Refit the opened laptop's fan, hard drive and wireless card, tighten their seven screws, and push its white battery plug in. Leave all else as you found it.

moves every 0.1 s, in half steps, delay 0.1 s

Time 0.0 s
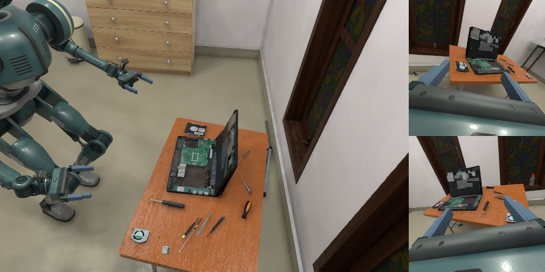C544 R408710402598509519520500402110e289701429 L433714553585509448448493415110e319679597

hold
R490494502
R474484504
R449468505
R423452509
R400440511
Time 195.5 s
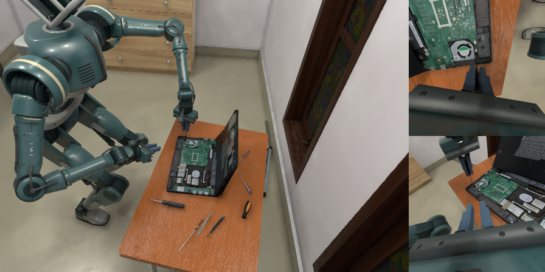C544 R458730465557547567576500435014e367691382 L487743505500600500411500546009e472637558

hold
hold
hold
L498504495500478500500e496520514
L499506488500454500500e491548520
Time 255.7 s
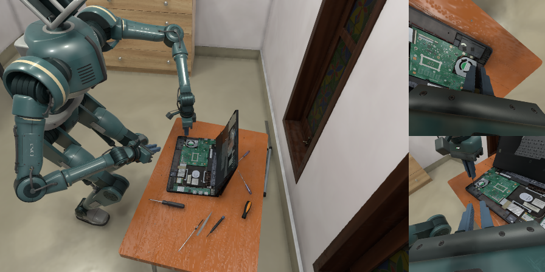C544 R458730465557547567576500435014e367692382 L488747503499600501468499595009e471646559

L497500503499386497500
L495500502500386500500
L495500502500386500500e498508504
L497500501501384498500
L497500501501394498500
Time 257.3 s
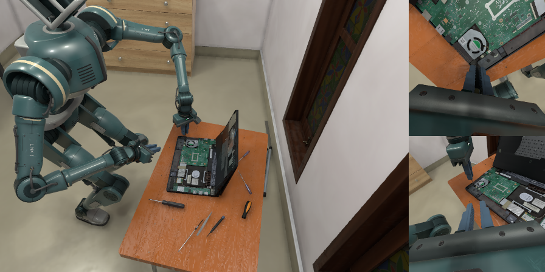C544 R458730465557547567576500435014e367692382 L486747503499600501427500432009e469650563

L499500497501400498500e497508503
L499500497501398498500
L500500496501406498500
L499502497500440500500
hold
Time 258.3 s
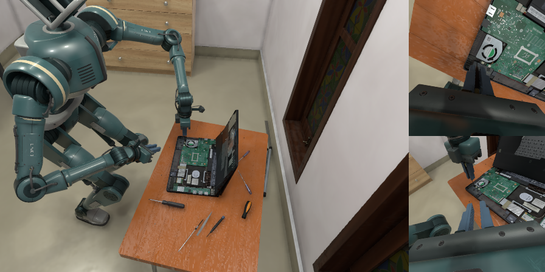C544 R458730465557547567576500435014e367692382 L486747502499600501526501404009e467654563

L502500496501400498500
L502500496501400498500
L503500499499400497500e497510503
L504500500499400497500
L505498498501406498500
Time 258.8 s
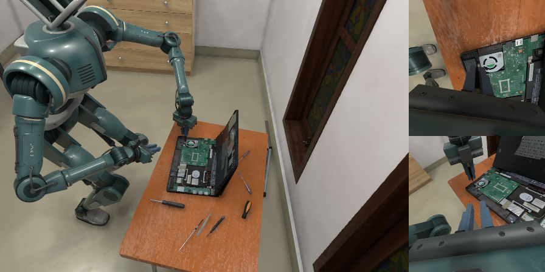C544 R458731465557547567576500435014e367692382 L486747501500600501592501461009e466657564

L503500499500440500500
L500500500500478500500
hold
L500500500
L500502500
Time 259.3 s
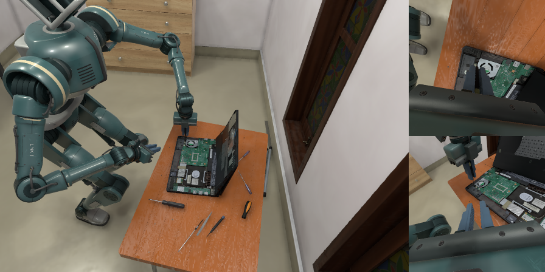C544 R458730465557547567576500435014e367692382 L487747501499600501600501496009e466658564

L500508500
L499512502500508500500
L497510501499548502500
L497508503499594502500
L497508503499618502500e508484493
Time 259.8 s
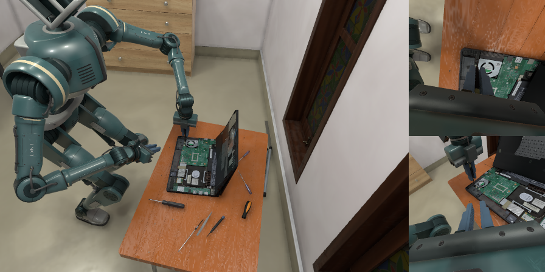C544 R458730465557547567576500435014e367692382 L487748501499600501593501464009e466658564

L497508503499624502500e508482493
L498508504499624502500e508484493
L498508504500624500500
L500508504500624500500
L500508504499624502500
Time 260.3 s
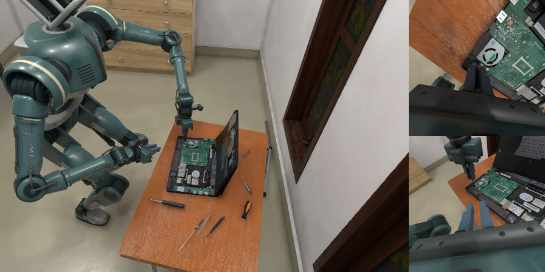C544 R458730465557547567576500435014e367692382 L486748502499600501510501400009e468654562

L502508505499624502500
L503508503497624501500
L503508503497624501500e505488494
L504508502497626501500e507486490
L504508502499626502500
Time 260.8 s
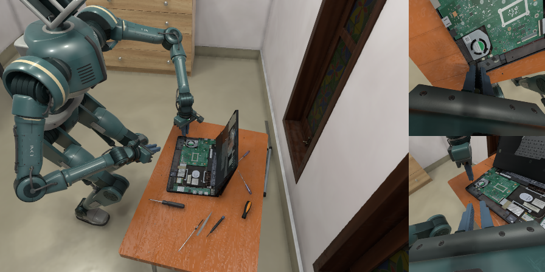C544 R458730465557547567576500435014e367692382 L487748503499600501415499447009e469650561

L504508500499624502500
L504508500497624501500
L503508499497624501500
L503508497497622501500
L503508497499624502500e504494486
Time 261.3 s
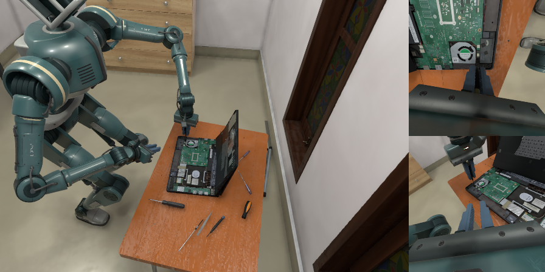C544 R458730465557547567576500435014e367692382 L488748503499600501414499551009e470648560

L502508496499624502500e506492483
L502508496497624501500
L500506496497624501500
L500506496497624501500
L497506497500622500500
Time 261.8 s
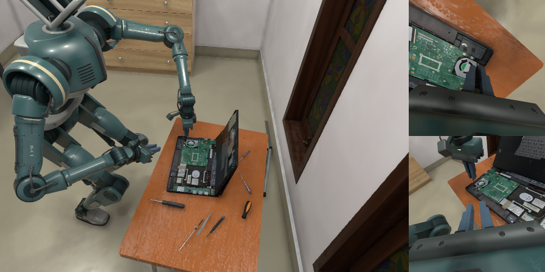C544 R458730465557547567576500435014e367692382 L488748502499600501507499600009e471646557

L497506497499624502500
L497506497499626502500
L497506497499616502500e503496488
L498500499500574500500
L498494499498530499500
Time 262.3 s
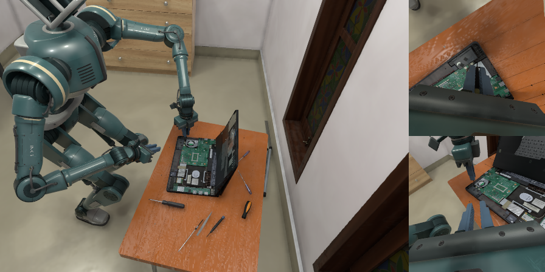C544 R458730465557547567576500435014e367692382 L487748501499600501586500550009e472644555

L500492500
hold
hold
hold
L501500503502456501500
L501500503500412500500
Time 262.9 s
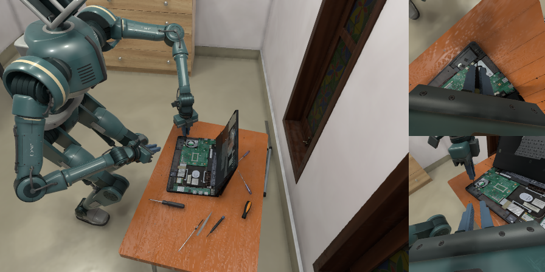C544 R458730465557547567576500435014e367692382 L487747501500600501586500550009e472644556

L501500503501390498500
L501500503501390498500e499504502
L501502503500390500500
L501500503498390499500
L500500504501390498500
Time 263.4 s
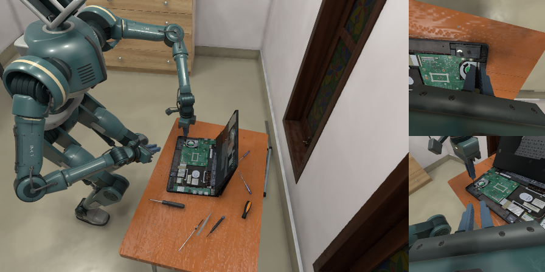C544 R458730465557547567576500435014e367692382 L488747502499600501506499600009e471645558

L500500504501390498500e499504502
L499502502501388498500
L499504502501388498500
L497504501501390498500
L497506501501406498500
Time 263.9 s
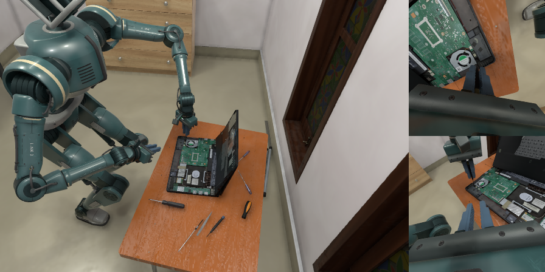C544 R458730465557547567576500435014e367692382 L488748502499600501419499559009e470647559

L500508500500478500500
L502510501499558502500e503496493
L503508499499602502500e505492489
L501508498500612500500e504492491
L501508498500614500500e502496490
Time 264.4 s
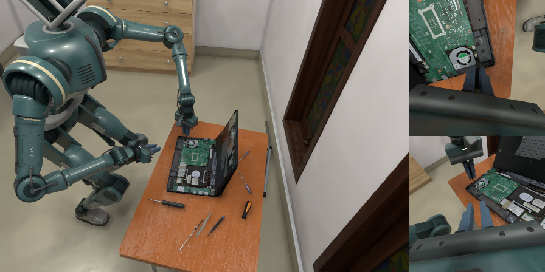C544 R458730465557547567576500435014e367692382 L488749502499600501432498574009e471647558

L501508498499614502500e502498492
L501508498499614502500e502498492
L499508497499614502500e502500490
L498508499499614502500e502498490
L498508499499612502500
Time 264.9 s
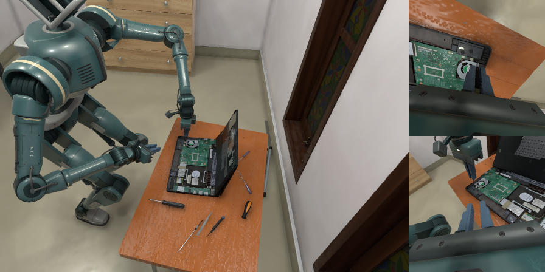C544 R458730465557547567576500435014e367692382 L488749502499600501526499597009e471645556

L498508499497614501500
L498506499500606500500
L497500501500568500500
L499492502500530500500
hold
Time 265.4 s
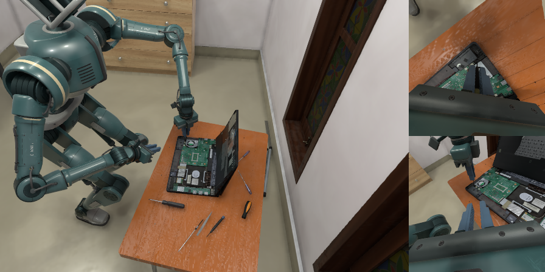C544 R458731465557547567576500435014e367692382 L487748501499600501587500549009e472644556

L501494498
hold
hold
L502500501500458500500
L502500501501416498500
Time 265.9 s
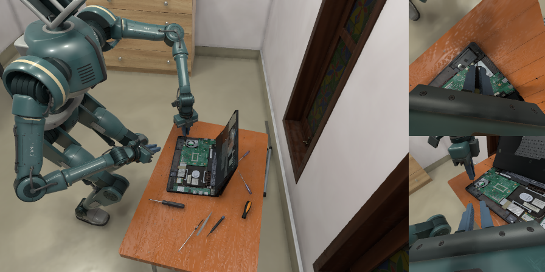C544 R458730465557547567576500435014e367692382 L487747501499600501587500550009e472644556

L502502501501396498500e500502500
L502504501501396498500
L501504503501396498500
L501506503500408500500
L500508500498480499500
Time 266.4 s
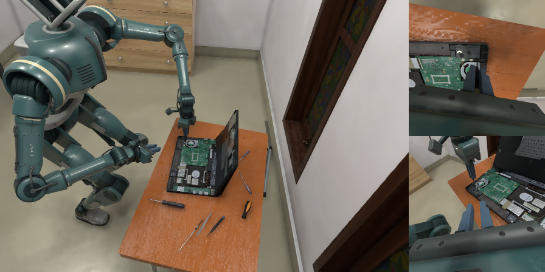C544 R458730465557547567576500435014e367692382 L488748502499600501513499599009e471645557

L501510498500556500500
L499508497500596500500
L499508497499606502500
L498508499497608501500e502492495
L498506499499602502500
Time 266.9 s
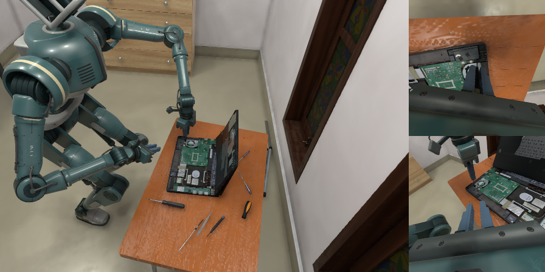C544 R458730465557547567576500435014e367692382 L488749501499600501563500578009e471645556

L497500501500566500500
L497492501
L499490502500506500500
hold
L500500500
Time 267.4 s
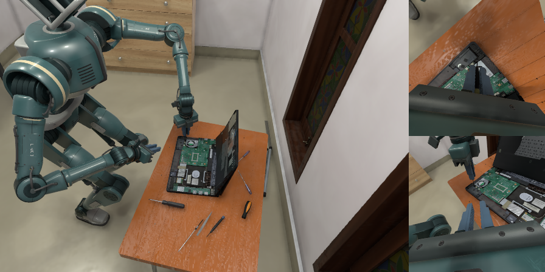C544 R458730465557547567576500435014e367692382 L487747501499600501588500548009e472643556

hold
L500500500500492500500
L503500499500458500500
L504500500500420500500
L504502502501400498500
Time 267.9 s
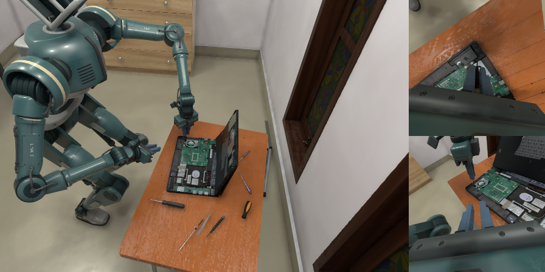C544 R458730465557547567576500435014e367692382 L488747501499600501570500571009e472644556

L504504502501396498500
L501504503501396498500e499504502
L501504503501410498500
L500506500500480500500
L499510497499556502500
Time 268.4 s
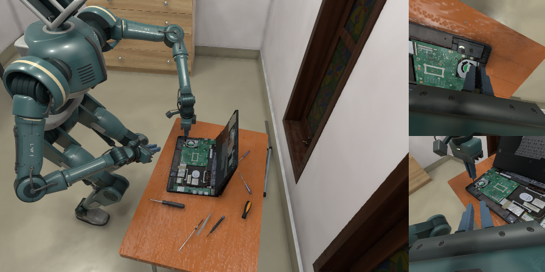C544 R458730465557547567576500435014e367692382 L488748502499600501507499600009e471645556

L497508497499596502500
L497508497499604502500
L496508498499606502500
L495506498499600502500e502496490
L496500500499566502500
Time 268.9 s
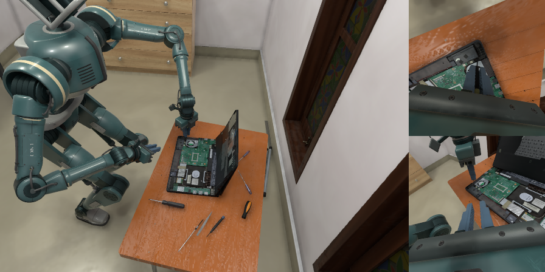C544 R458730465557547567576500435014e367692382 L488749501499600501581500558009e472644555

L497492501
L499492502500506500500
L500494500
hold
hold
L502500501500460500500
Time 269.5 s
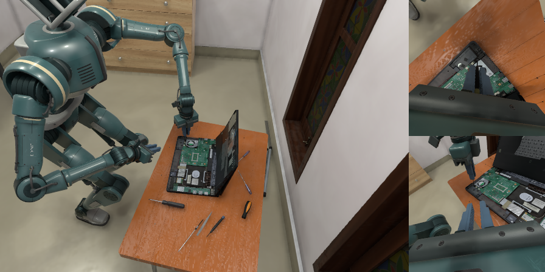C544 R458730465557547567576500435014e367692382 L488747501499600501588500548009e472643555

L504500502501420498500
L505502502501400498500
L505502502499398497500e499504502
L502502505499400497500
L500500504500402500500
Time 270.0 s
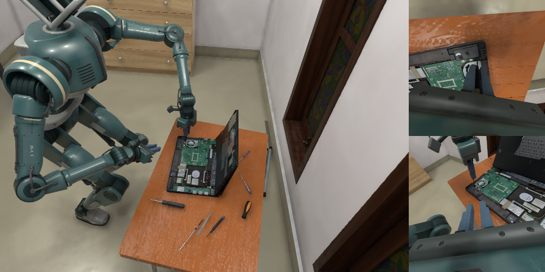C544 R458730465557547567576500435014e367692382 L489748501500600501533499594009e471644556

L498500504500400500500
L500500504501400498500
L498502505501398498500e498500508
L498502505500406500500
L499500502500440500500
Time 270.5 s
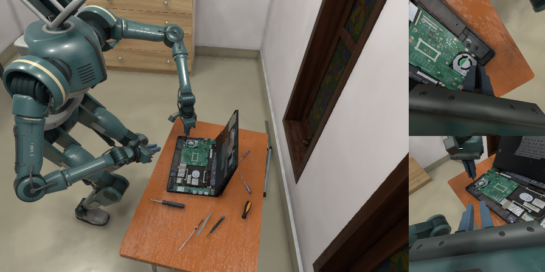C544 R458731465557547567576500435014e367692382 L488748503499600501447499585009e471646558

hold
L500500500
L500500500500500500500
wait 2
L500500500500508500500
L499502502500514500500
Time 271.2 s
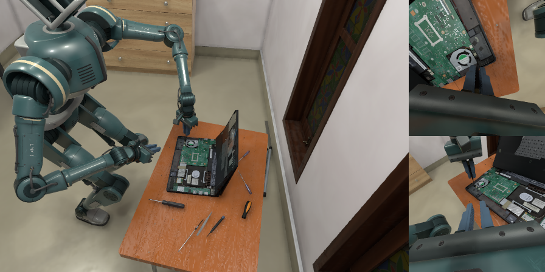C544 R458730465557547567576500435014e367692382 L488748503499600501432499574009e471646559

L499502502500512500500
L500504500
hold
L500502500
L500502500
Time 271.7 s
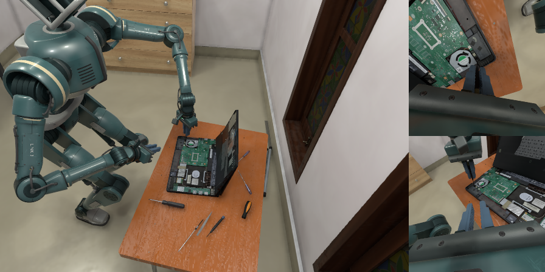C544 R458730465557547567576500435014e367692382 L488749503499600501438499578009e471646558

L500504500
hold
hold
hold
L500504500
L498506499
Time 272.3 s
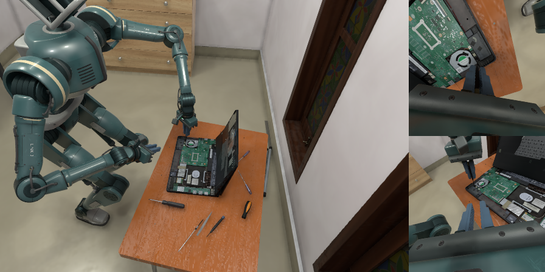C544 R458730465557547567576500435014e367692382 L488749503499600501438499578009e471646558

hold
hold
L496506498
hold
L495506498
